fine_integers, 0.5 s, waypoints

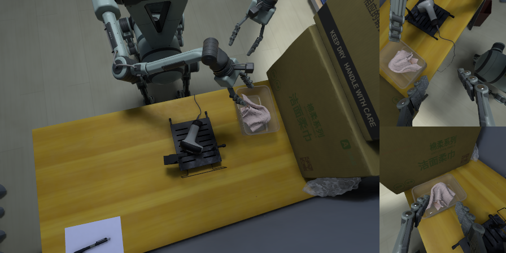R 625 221 226, 36 61 -70, 75 -64 -18, 62. L 433 266 237, 30 -30 -91, -71 -70 0, 70. Camera 854 -126 886, -22 16 -96, 26 96 10
62479,22068,22567,-23419,-9720,-8388,6189,43283,26623,23747,26905,-11218,5946,7018

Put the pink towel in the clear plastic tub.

62389,21681,22908,-23438,-9747,-8328,6192,43289,26632,23743,26915,-11219,5942,7020
